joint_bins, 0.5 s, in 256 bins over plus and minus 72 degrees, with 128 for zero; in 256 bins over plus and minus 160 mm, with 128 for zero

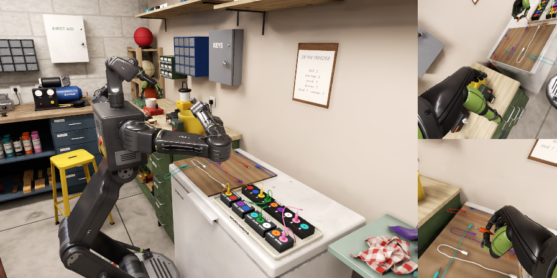R joints 85 43 -71 124 55 -76 90, 473 -50 235, 10 43 -90, 99 -3 10, 1, tips 18 34 107, 19 55 109, 7 45 63, -10 43 56, -22 42 51. L joints 97 94 -47 111 114 -99 -2, 300 400 367, -1 0 -100, -87 49 1, 96, tips 15 12 123, 21 -106 124, 4 -106 125, -13 -107 122, -28 -104 102. Torso joints 428. Base. Camera -200 -1198 686, 46 82 -34, 87 -49 0

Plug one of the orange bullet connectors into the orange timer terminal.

142 143 139 126 146 122 119 0 128 127 128 128 128 128 128 128 130 128 128 129 128 128 128 128 128 128 128 128 128 128 255 128 128 128 128 128 128 128 128 128 128 128 128 128 128 128 128 128 128 128
